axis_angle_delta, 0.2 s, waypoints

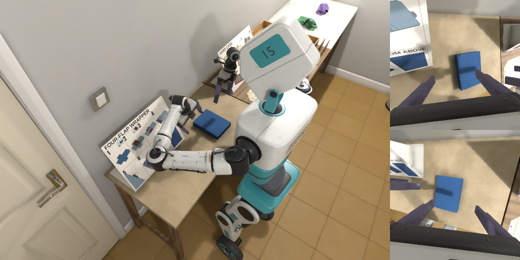R 439 -191 179, -2 26 -97, 8 -96 -26, 128. L 458 32 133, 3 -41 -91, 8 -91 42, 128. Base. Camera -185 724 1207, 43 -47 -77, -74 -67 0

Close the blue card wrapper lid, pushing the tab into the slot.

done
